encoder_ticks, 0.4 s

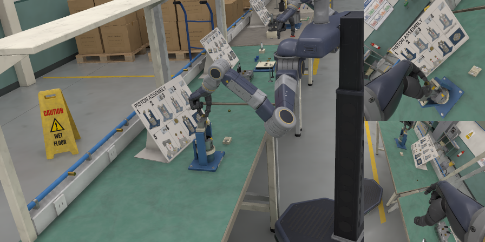R joints 83 94 -44 98 126 -102 -27, 342 -304 353, 0 0 -100, 50 87 0, 49, tips 15 3 125, 15 90 125, 6 44 74, -10 40 66, -22 39 60. L joints 103 68 -51 102 82 -95 -13, 338 496 217, 1 0 -100, -100 4 -1, 6, tips 16 -31 124, 16 -60 125, 7 -44 69, -10 -42 62, -22 -41 56. Torso joints 547. Base. Camera -644 1756 874, 61 -69 -39, -78 -61 -13
2998,3121,1542,3163,3483,885,1737,49,15,3,125,15,90,125,6,44,74,-10,40,66,-22,39,60,3221,2819,1471,3211,2982,971,1894,6,16,-31,124,16,-60,125,7,-44,69,-10,-42,62,-22,-41,56,547,0,0,2048

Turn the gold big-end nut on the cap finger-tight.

2998,3121,1542,3162,3483,885,1737,49,15,3,124,15,91,125,6,44,74,-10,40,65,-21,39,59,3221,2819,1472,3211,2982,970,1894,0,14,-43,122,18,-47,122,7,-44,69,-10,-42,62,-21,-41,55,547,0,0,2048
